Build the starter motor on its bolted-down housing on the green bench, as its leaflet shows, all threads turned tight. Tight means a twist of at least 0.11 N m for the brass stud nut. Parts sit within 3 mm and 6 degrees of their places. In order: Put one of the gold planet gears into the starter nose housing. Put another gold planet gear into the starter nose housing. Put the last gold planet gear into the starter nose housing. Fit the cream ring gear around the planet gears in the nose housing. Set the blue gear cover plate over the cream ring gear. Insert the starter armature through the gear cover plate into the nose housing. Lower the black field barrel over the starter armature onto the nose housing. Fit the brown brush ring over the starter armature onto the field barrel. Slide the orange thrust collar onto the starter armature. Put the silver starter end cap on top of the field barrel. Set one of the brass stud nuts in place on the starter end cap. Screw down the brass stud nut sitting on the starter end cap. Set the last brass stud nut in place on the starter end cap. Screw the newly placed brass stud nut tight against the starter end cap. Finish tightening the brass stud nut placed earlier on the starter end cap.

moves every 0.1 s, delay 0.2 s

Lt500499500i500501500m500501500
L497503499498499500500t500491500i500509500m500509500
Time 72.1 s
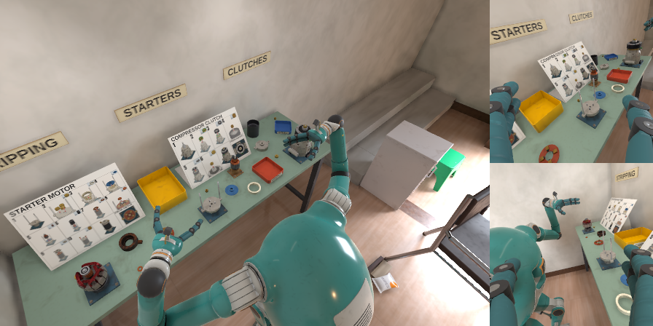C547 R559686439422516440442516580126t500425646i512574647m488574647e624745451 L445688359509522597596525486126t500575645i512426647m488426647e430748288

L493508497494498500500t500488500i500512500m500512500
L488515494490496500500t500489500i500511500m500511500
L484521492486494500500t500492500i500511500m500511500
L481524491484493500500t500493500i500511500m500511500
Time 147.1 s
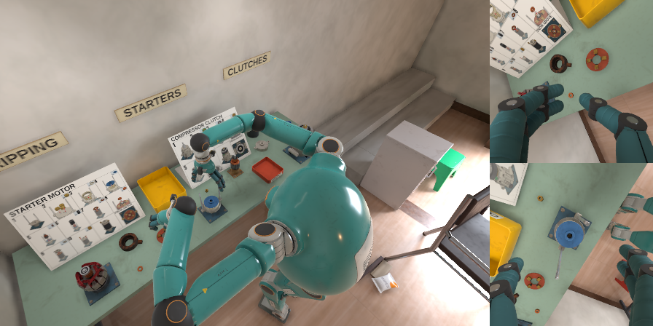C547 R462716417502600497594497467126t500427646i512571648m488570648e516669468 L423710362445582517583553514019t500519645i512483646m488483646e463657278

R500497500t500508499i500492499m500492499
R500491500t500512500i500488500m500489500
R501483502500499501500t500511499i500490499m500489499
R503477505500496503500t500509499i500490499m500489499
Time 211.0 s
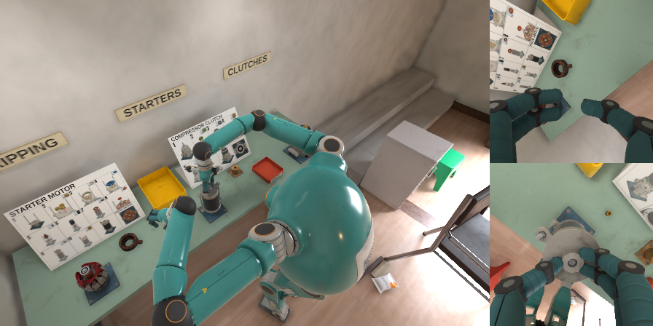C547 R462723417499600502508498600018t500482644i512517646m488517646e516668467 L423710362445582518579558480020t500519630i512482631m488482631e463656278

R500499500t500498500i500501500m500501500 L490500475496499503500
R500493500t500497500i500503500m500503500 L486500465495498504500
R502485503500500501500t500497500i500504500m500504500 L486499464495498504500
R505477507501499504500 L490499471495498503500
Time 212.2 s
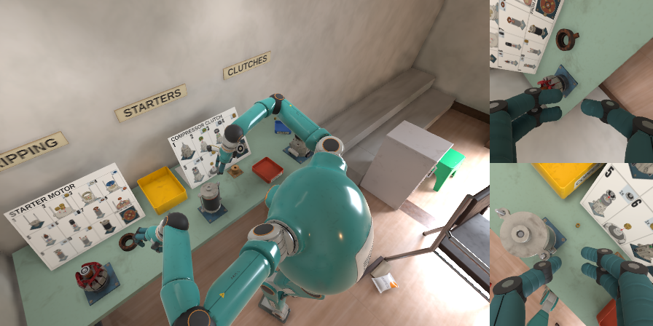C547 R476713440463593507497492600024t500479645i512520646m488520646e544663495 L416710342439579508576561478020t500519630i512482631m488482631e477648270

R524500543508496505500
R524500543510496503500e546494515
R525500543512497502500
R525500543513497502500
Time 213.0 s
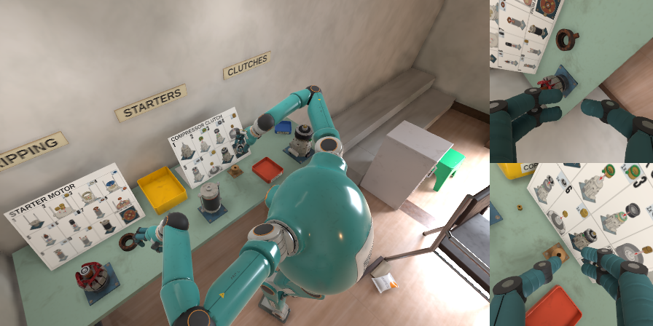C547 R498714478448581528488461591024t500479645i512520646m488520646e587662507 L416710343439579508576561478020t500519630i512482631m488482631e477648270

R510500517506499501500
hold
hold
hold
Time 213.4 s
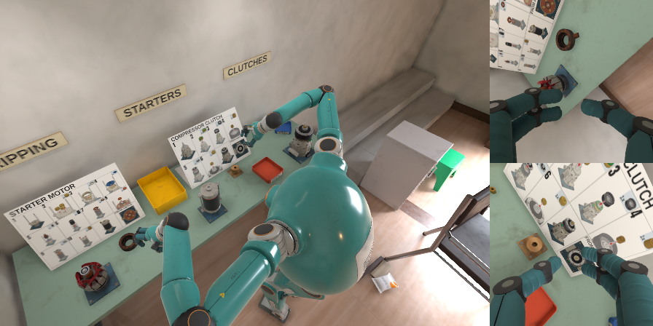C547 R503713486446577535488452587024t500479645i512520646m488520646e596661507 L416710343439579508576561478020t500519630i512482631m488482631e477648270

hold
R500500500
B499498501
B498495503
B497491505
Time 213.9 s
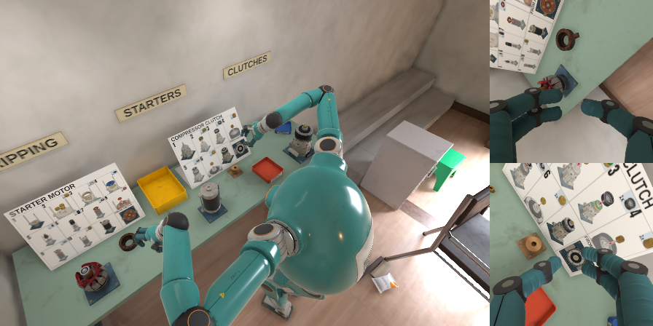C547 R503713486447577535487452587024t500479645i512520646m488520646e596661507 L416710342439579508576561478020t500519630i512482631m488482631e478648270

B496487506
B494483508
B493480510
B492477512
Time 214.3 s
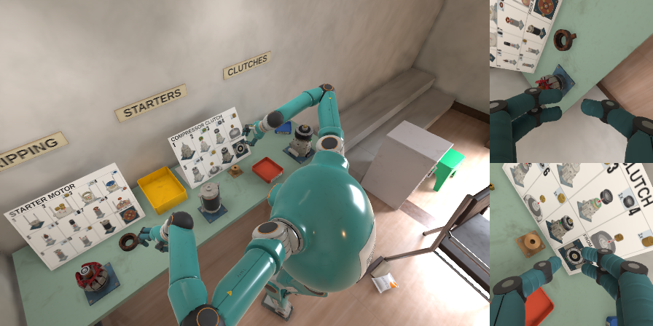C547 R505713488446577534486452587024t500479645i512520646m488520646e598661511 L421710343439579507577561479020t500519630i512482631m488482631e484648271

B491474513
B491471514
B490468515
B489466517
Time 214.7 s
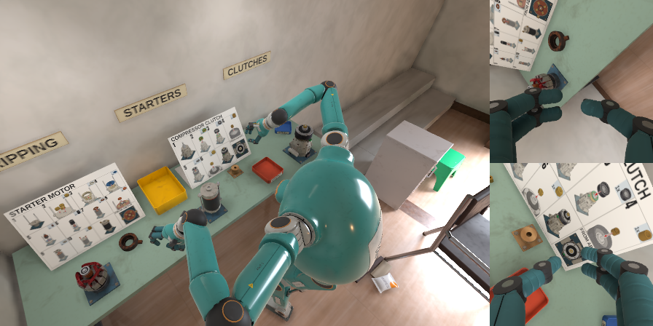C547 R510713493445577531483452586024t500479645i512520646m488520646e602661519 L432710344439579505577561482020t500519630i512482631m488482631e498648275

B488465518
B488464518
B488463518
L500500501499500500500 B488462519
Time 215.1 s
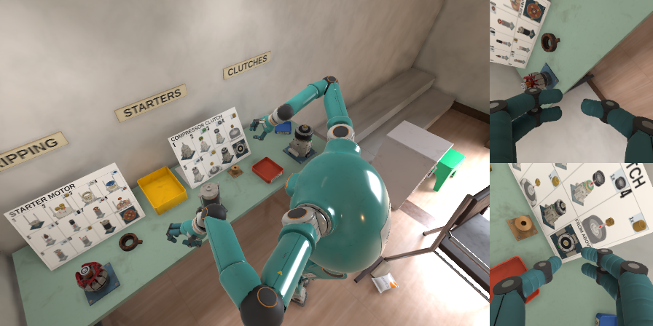C547 R517713500443577528478452585024t500479645i512520646m488520646e607661531 L446710347439579501578561487020t500519630i512482631m488482631e516648282

L500500501 B487462519
B487462519
B487462519
B488463518
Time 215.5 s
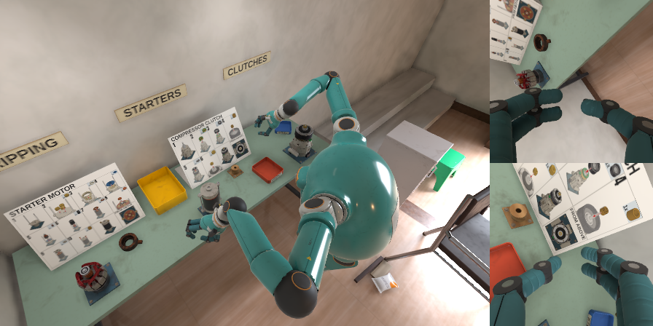C547 R524713507442577525473452584024t500479645i512520646m488520646e612661543 L462710351439579497579561491020t500519630i512482631m488482631e535648290

B489465517
B489466517
B489468516
B490471515
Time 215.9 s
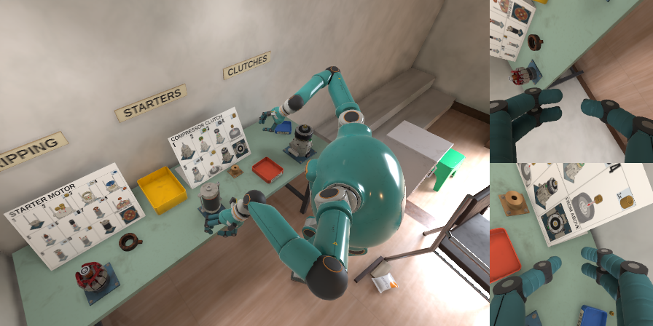C547 R529713515440577522468452582024t500479645i512520646m488520646e616661556 L476710356439579494579561495020t500519630i512482631m488482631e552648298

B491473513
B492476512
B493479510
B494483509
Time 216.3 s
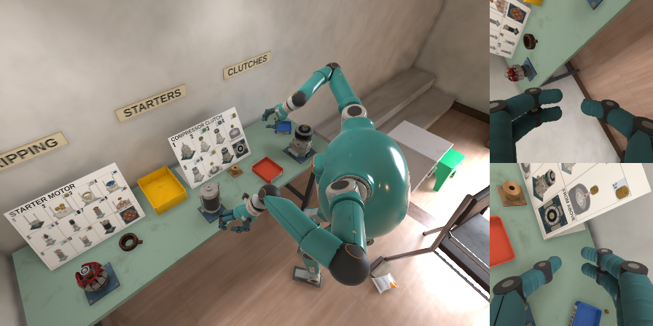C547 R534713521439577519465452581024t500479645i512520646m488520646e618661565 L488710359439579491579561498020t500519630i512482631m488482631e566648305

B495486507
B497490505
B498494503
hold
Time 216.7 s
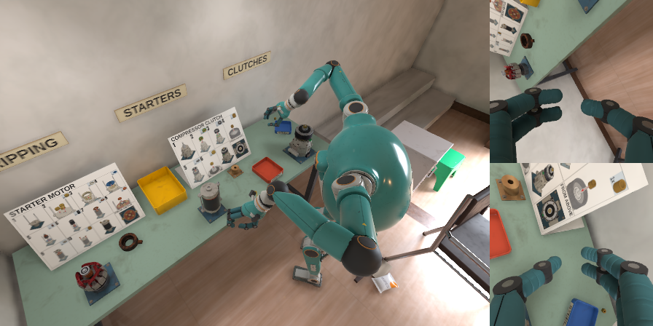C547 R536713524439577518463452580024t500479645i512520646m488520646e619661570 L493710362440579490579561500020t500519630i512482631m488482631e573648309

hold
hold
hold
hold
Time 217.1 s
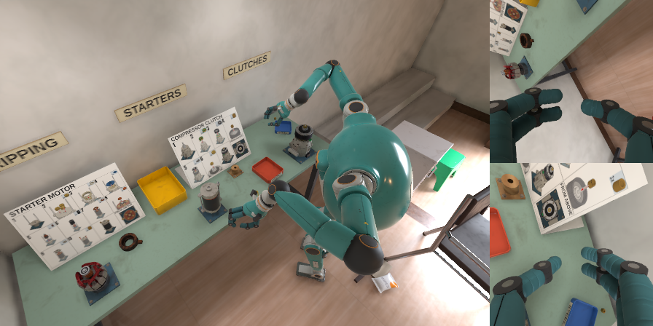C547 R536713524439577518463452580024t500479645i512520646m488520646e619661571 L494710362440579490579561500020t500519630i512482631m488482631e573648309

R503504511501499498500
R505508522503499495500
R508512535504498491500
R510515543505497489500
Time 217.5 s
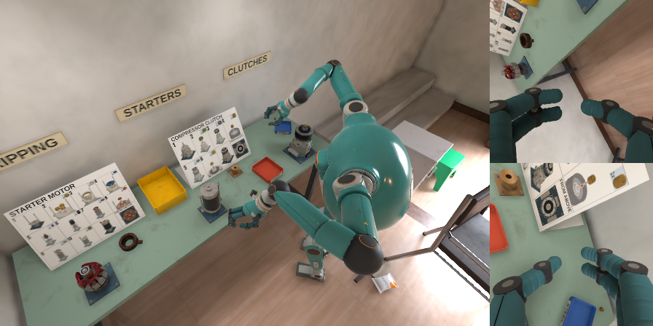C547 R537715529441579519461452579024t500479645i512520646m488520646e623661571 L494710362440579490579561500020t500519630i512482631m488482631e573648310

R511516548506497488500
R512515549506497488500
R512514550506497489500
R512513551506496489500
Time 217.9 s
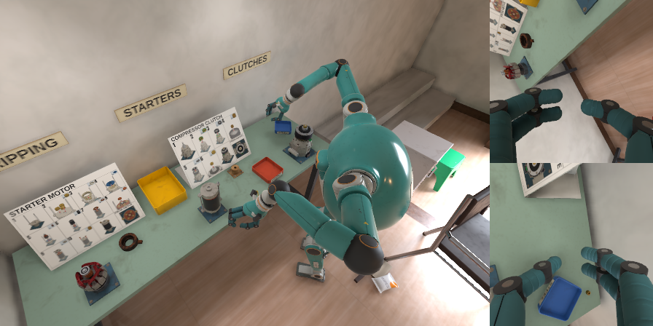C547 R542722549455586523449454573024t500479645i512520646m488520646e633660572 L494710362440579490579561500020t500519630i512482631m488482631e573648310

R511513550503496489500
R511516549500496489500
R511521548496495488500
R510525546493494487500
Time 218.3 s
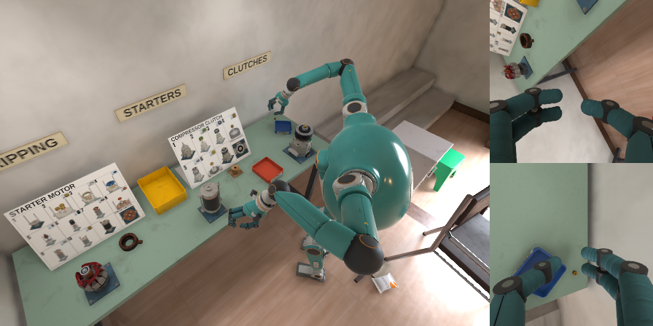C547 R548728571468592524438460567024t500479645i512520646m488520646e638660572 L494710362440579490579561500020t500519630i512482631m488482631e573648310

R509529545491494486500e484509502
R509531544491495485500
R508531542491495486500
R508533538491495487500
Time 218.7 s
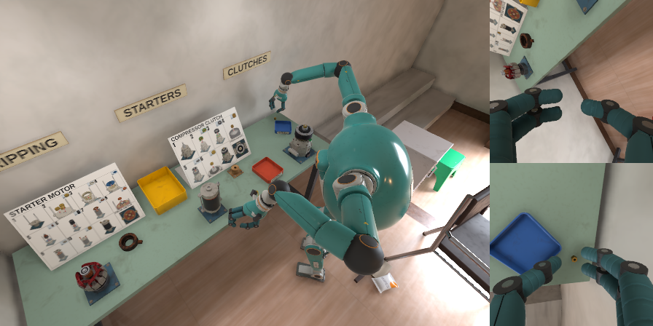C547 R552741591486598510427483566024t500479645i512520646m488520646e632664573 L494710362440579490579561500020t500519630i512482631m488482631e573648309

R506529527494497492500
R503524514497498496500
R502513506
R500504502
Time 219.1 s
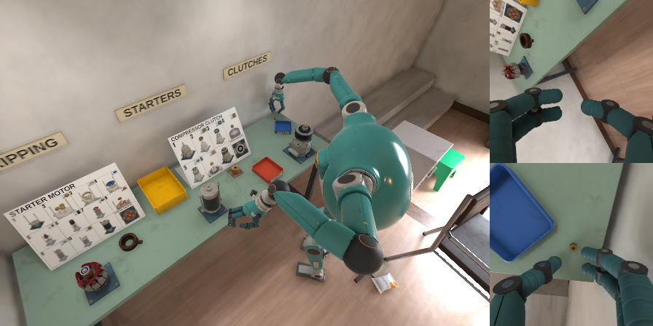C547 R556754603499600499422500562024t500479645i512520646m488520646e621673573 L494710362440579490580561500020t500519630i512482631m488482631e573648310

hold
hold
R500508500500502500500
R500517500500504500500
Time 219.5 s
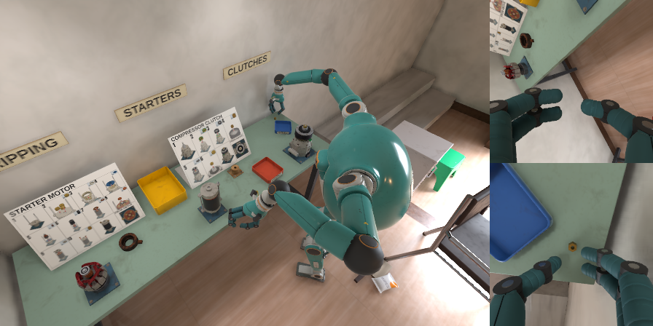C547 R556755603499600499422500562024t500479645i512520646m488520646e620674573 L494710362440579490579561500020t500519630i512482631m488482631e573648310

R500523499500504500500
R500524500
R500520500
R500513500
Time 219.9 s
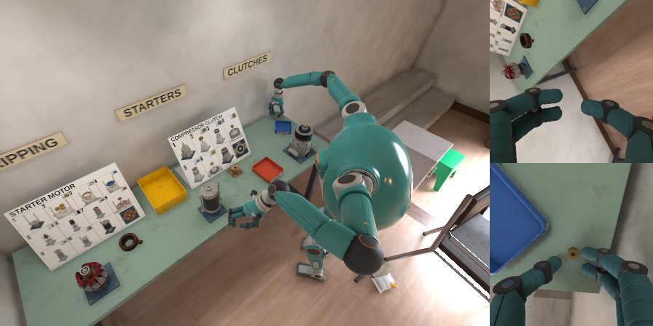C547 R556763603499600499425500566024t500479645i512520646m488520646e618678573 L494710362440579490580561500020t500519630i512482631m488482631e573648310

R500506500
hold
Rt500504500i500496500m500497500
Rm500496500
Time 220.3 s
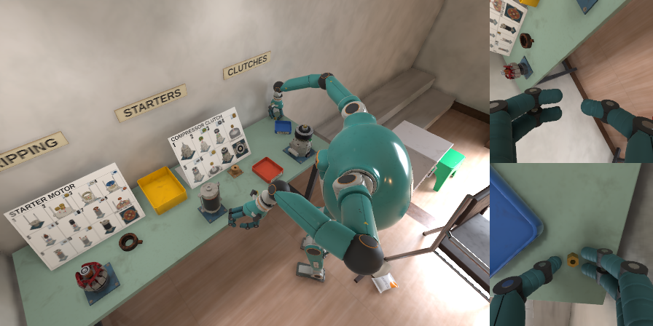C547 R556767603499600499425500566024t500479645i512520646m488520646e618680572 L494710362440579490579561500020t500519630i512482631m488482631e573648310

Rt500505500i500496500
Rt500505500i500496500m500496500
Rt500505500i500496500m500496500
Rt500505500i500496500m500496500
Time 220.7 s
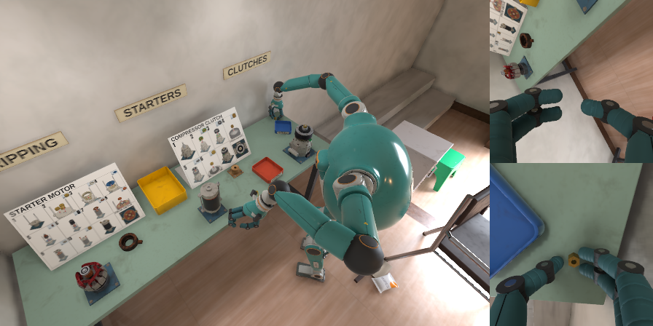C547 R556767603499600499425500566016t500483645i512516646m488516646e618680572 L494710362440579490579561500020t500519630i512482631m488482631e573648310

Rt500505500i500496500m500496500
Rt500505500i500496500m500496500
Rt500505500i500495500m500496500
Rt500501500i500498500m500496500
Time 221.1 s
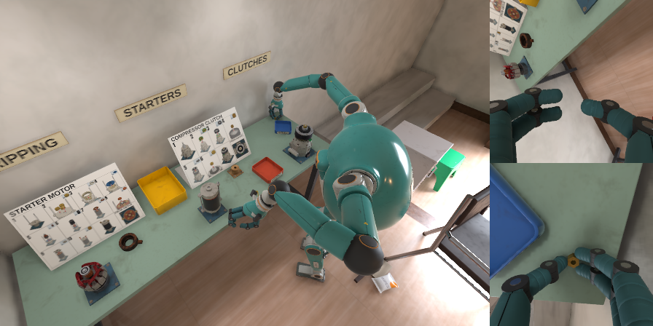C547 R556767603499600499425500566007t500487646i512512647m488512646e618680572 L494710362440579490579561500020t500519630i512482631m488482631e573648310

Ri500501500m500495500
Rm500495500
Rt500502499i500499499m500497499
Rt500505498i500496499
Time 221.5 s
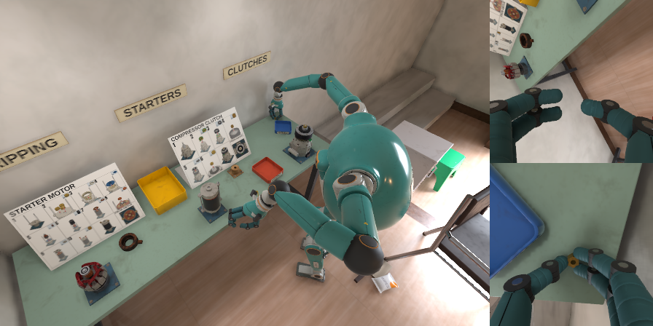C547 R556767603499600499425500566006t500487646i512511647m488509647e618680572 L494710362440579490580561500020t500519630i512482631m488482631e573648310

Rt500509497i500493498m500495498
Rt500509496m500494497
hold
Rt500508497
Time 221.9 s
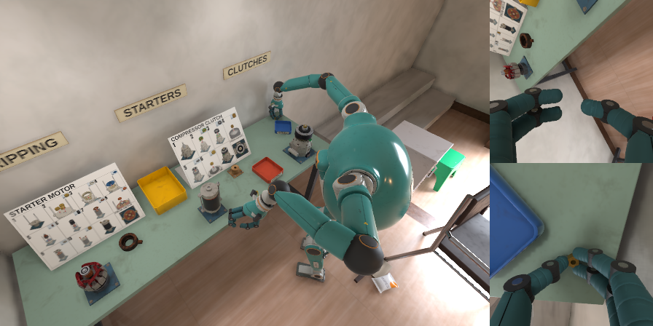C547 R556767603499600499425500566003t500489645i512510646m488508647e618680572 L494710362440579490580561500020t500519630i512482631m488482631e573648310

hold
hold
R500495500
R500488500
R499478497501500501500
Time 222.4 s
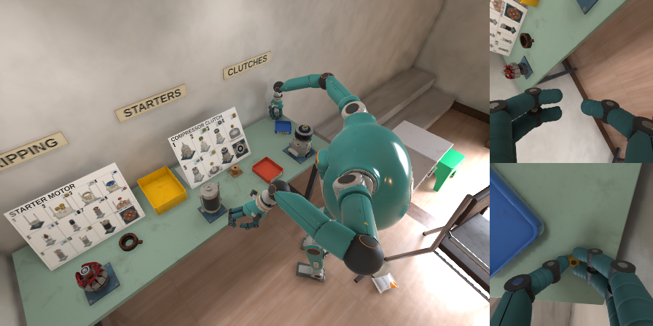C547 R556766603499600499425500566003t500489645i512510647m488508646e618680573 L494710362440579490580561500020t500519630i512482631m488482631e573648310

R498471491503498502500
R497470478505495505500
R495472466508492508500
R494475458510490510500
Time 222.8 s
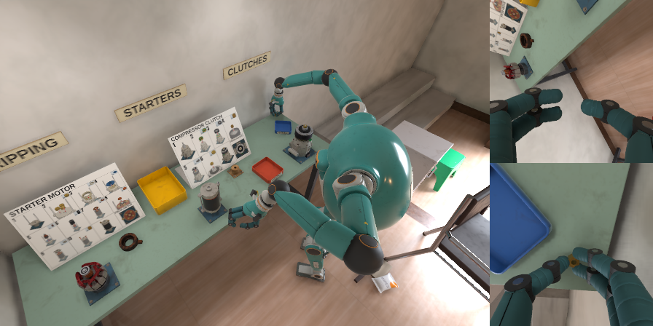C547 R555755598495600504422494563003t500489645i512510647m488508646e624672573 L494710362440579490579561500020t500519630i512482631m488482631e573648309

R493478455510490510500
R493479454509490510500t500507497i500493497
R492479453507489510500
R492479453504488510500
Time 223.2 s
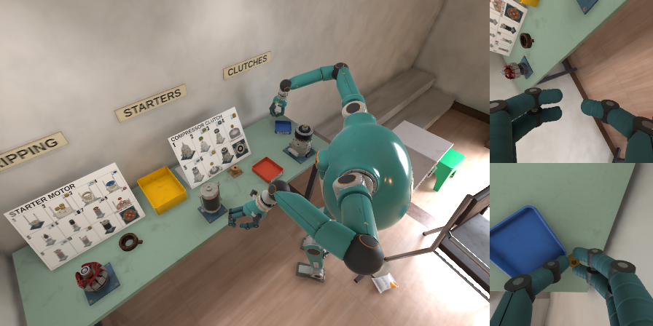C547 R551745579479596517417473548003t500489645i512510647m488508646e634665573 L494710362440579490579561500020t500519630i512482631m488482631e573648310

R493478454503488510500
R493478454504489510500e504492498
R492479453506489509500e496494499
R492480454508490509500
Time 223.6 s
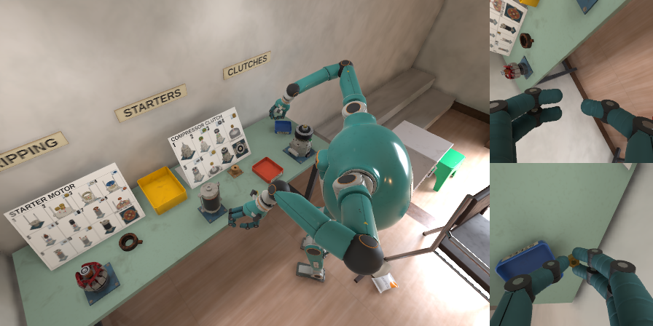C547 R547735559461590518415457531002t500489645i512509646m488508646e638661572 L494710362440579490579561500020t500519630i512482631m488482631e573648310

R492480457509491509500
R494485465508493507500
R496488475506495505500
R498494487503497503500
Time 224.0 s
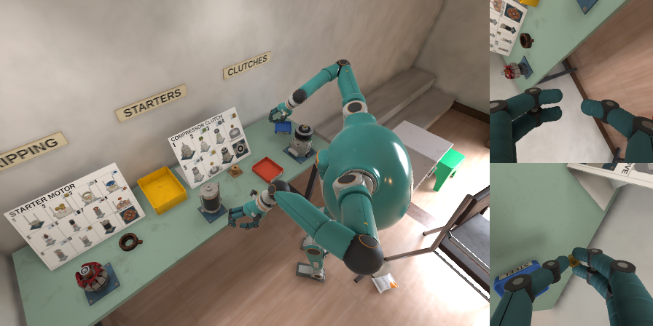C547 R544726540448582523418444513002t500489645i512509646m488508646e631662572 L494710362440579490580561500020t500519630i512482631m488482631e573648310

hold
hold
hold
hold
B501501500
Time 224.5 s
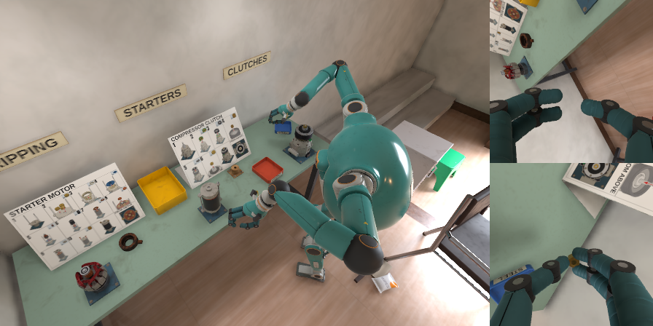C547 R543725537445580524419442509002t500489645i512509646m488508646e629662572 L494710362440579490579561500020t500519630i512482631m488482631e573648310

B502504500
B505509500
B508514500
B510518500
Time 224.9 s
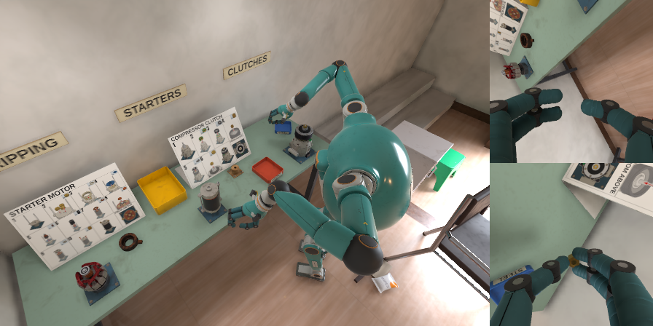C547 R542725536445580524419442509002t500489645i512509646m488508646e628662571 L492709361440579490579561500020t500519630i512482631m488482631e572648308

B512522500
B514525500
B516529500
R499500499 B518532500
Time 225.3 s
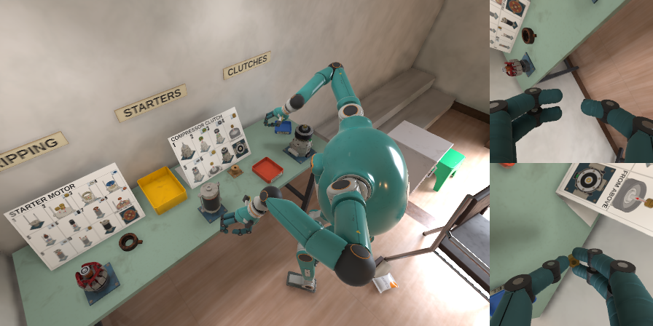C547 R534725529445580524419442509002t500489645i512509646m488508646e620662564 L484710353440579490579561500020t500519630i512482631m488482631e564648301

B519534500
B520535500
B521536500
B521537500
